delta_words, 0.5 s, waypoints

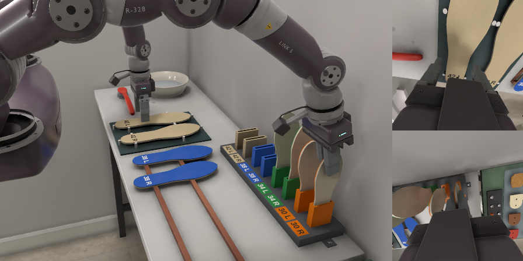R 275 427 671, 25 96 10, 34 1 -94, 9. L -182 546 1193, 0 100 1, 34 1 -94, 75. Base. Camera 598, 0 46 89, 100 0 0

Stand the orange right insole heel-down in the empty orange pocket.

R tipaway 0 open 16 L right 1 near 1 B500500500
